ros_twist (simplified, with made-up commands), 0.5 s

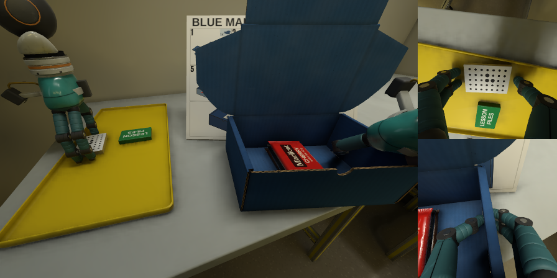R 489 -243 848, 65 -1 -76, 7 -100 6, 3, tips 0 -12 143, 12 8 145, -12 9 146. L 466 323 839, -1 -1 -100, 88 48 -1, 93, tips 0 56 145, 12 -54 146, -12 -55 147. Base. Head 7 33. Camera 196 11 1046, 83 10 -55, 12 -99 0

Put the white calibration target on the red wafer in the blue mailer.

right_twist: {linear: {x: 0.000, y: 0.000, z: 0.000}, angular: {x: 0.00, y: 0.00, z: 0.00}}
right_gripper: {position: 0.000}
right_thumb: {thumb_x: 0.000, thumb_y: 0.000, thumb_z: 0.000}
right_index: {index_x: 0.000, index_y: 0.000, index_z: 0.000}
right_middle: {middle_x: 0.000, middle_y: 0.000, middle_z: 0.000}
left_twist: {linear: {x: 0.000, y: 0.000, z: -0.006}, angular: {x: 0.00, y: 0.00, z: 0.00}}
left_gripper: {position: 0.078}
left_thumb: {thumb_x: 0.000, thumb_y: -0.015, thumb_z: 0.001}
left_index: {index_x: 0.000, index_y: 0.018, index_z: 0.001}
left_middle: {middle_x: 0.000, middle_y: 0.017, middle_z: 0.002}
cmd_vel: {linear: {x: 0.000, y: 0.000}, angular: {z: 0.000}}
head: {pan: 0.00, tilt: 0.00}
